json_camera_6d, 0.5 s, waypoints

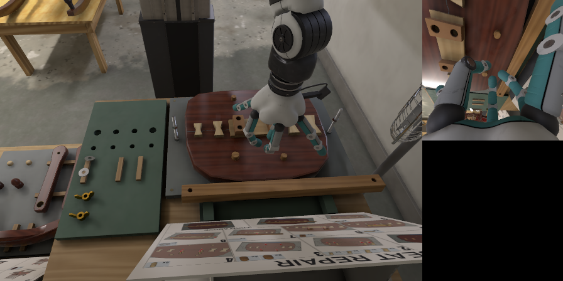R 127 -1 596, -5 65 76, -61 58 -54, 22, tips 0 -18 145, 112 -36 130, 11 16 146, -12 16 146, -109 -35 133. Base. Camera 1435, 1 -61 -79
{"arm": {"position": [0.127, -0.001, 0.596], "rotation": [0.790, 0.486, -0.373, -0.611, 0.580, -0.539], "gripper": 0.022, "thumb": [0.000, -0.018, 0.145], "index": [0.112, -0.036, 0.130], "middle": [0.011, 0.016, 0.146], "ring": [-0.012, 0.016, 0.146], "little": [-0.109, -0.035, 0.133]}, "base": [0.000, 0.000, 0.000]}

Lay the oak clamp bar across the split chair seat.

{"arm": {"position": [0.159, 0.054, 0.575], "rotation": [0.999, 0.044, -0.028, -0.051, 0.705, -0.707], "gripper": 0.023, "thumb": [0.000, -0.020, 0.147], "index": [0.113, -0.036, 0.129], "middle": [0.011, 0.016, 0.147], "ring": [-0.012, 0.016, 0.147], "little": [-0.113, -0.037, 0.129]}, "base": [0.000, 0.000, 0.000]}
